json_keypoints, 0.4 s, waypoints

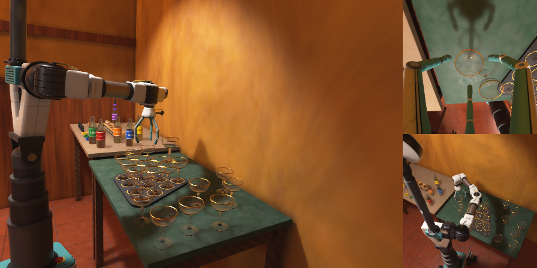R 649 54 148, -1 0 -100, -78 -62 1, 104, tips 0 -58 199, 50 29 200, -50 29 200. Base. Camera -309 -1207 534, 74 65 -20, 67 -74 7
{"arm": {"points": [650.6, 54.1, 268.1, 697.8, 92.6, 147.7, 601.0, 15.8, 148.6], "thumb": [0.0, -58.4, 199.2], "index": [50.1, 29.0, 199.5], "middle": [-50.5, 29.2, 199.5]}, "base": [0.0, 0.0, 0.000]}

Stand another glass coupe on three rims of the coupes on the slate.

{"arm": {"points": [650.4, 54.6, 230.1, 698.4, 93.3, 109.9, 600.4, 16.9, 110.4], "thumb": [0.0, -57.0, 199.2], "index": [49.2, 28.6, 199.5], "middle": [-49.6, 28.8, 199.5]}, "base": [0.0, 0.2, 0.000]}
